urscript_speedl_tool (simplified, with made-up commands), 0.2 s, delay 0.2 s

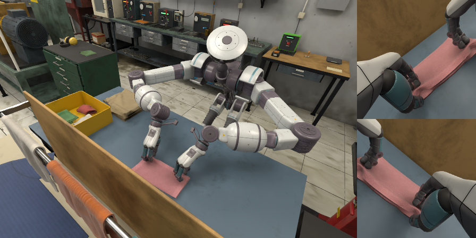R -105 794 686, -5 99 -11, -39 -12 -91, 25, tips 21 35 153, 30 81 155, 5 81 154. L 62 797 579, -11 99 -10, 70 15 70, 25, tips 21 -35 153, 30 -81 154, 6 -81 155. Base. Camera 825, 3 61 79, 100 -5 0

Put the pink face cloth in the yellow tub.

right: speedl(in_tool([0.000, 0.000, 0.000, 0.00, 0.00, 0.00]), a=5)
right: rq_move(178)
right: set_thumb([0.000, 0.000, 0.000])
right: set_index([0.000, 0.000, 0.000])
right: set_middle([0.000, 0.000, 0.000])
left: speedl(in_tool([0.000, 0.003, -0.002, 0.00, 0.00, 0.00]), a=5)
left: rq_move(180)
left: set_thumb([0.000, 0.000, 0.000])
left: set_index([0.000, 0.000, 0.000])
left: set_middle([0.000, 0.000, 0.000])
set_base([0.000, 0.000, 0.00])
